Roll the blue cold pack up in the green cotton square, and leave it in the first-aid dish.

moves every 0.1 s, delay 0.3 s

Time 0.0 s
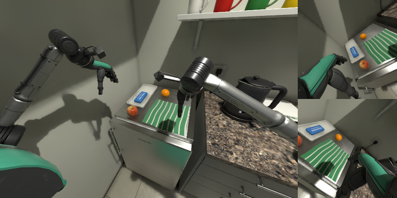C536 R533574335501600500533500595096t515488623i521606624m504606625r487607622l472604602e591557267 L448556355500600499468499405096t515512623i521394624m504394625r487393622l472396602e391560287

hold
B502499499
B508496496
B517493493
B525490490
B530487487
B534485485
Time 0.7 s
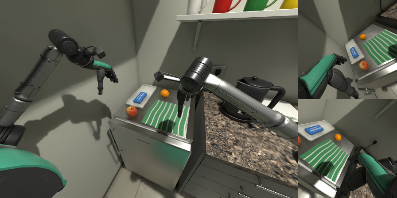C536 R534574335501600500533500595096t515488623i521606624m504606625r487607622l472604602e591557267 L449556355501600500468500405096t515512623i521394624m504394625r487393622l472396602e391560287

B536485485
B536485485
B533486486
B529488488
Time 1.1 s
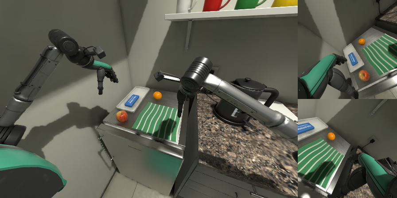C536 R533574335501600500533500595096t515488623i521606624m504606625r487607622l472604602e589557266 L448556355500600499468499405096t515512623i521394624m504394625r487393622l472396602e389560285

B522490491
B514494494
R498498497
hold
